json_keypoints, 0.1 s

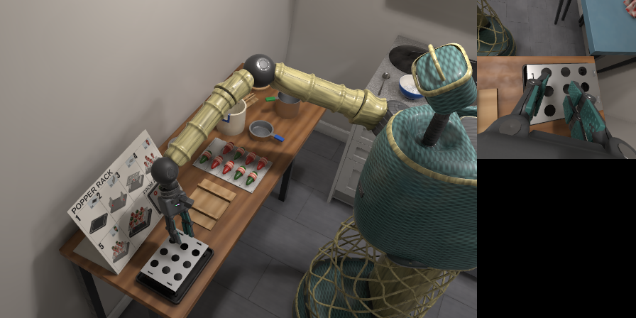R 810 145 138, -24 44 -86, 78 62 10, 38. Base. Camera 717 1006 1464, -6 -67 -74, -100 1 6
{"arm": {"points": [839.1, 91.6, 241.6, 787.7, 126.6, 134.9, 833.2, 162.6, 140.7]}, "base": [0.0, 0.0, 0.000]}

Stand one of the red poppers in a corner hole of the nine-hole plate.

{"arm": {"points": [813.9, 32.6, 236.5, 765.1, 79.4, 133.2, 814.4, 109.7, 140.0]}, "base": [-0.1, 0.0, 0.000]}
